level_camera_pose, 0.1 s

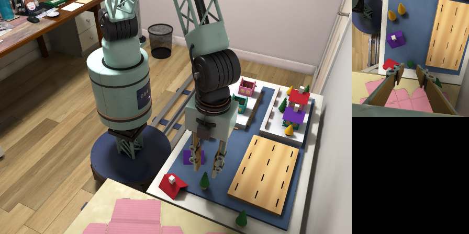R 91 710 590, 0 100 0, 90 0 -43, 45. Camera 1629, 0 66 75, 100 0 0
R523677397500600500590500457045

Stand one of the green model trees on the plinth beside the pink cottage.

R523683398500600500590500457045
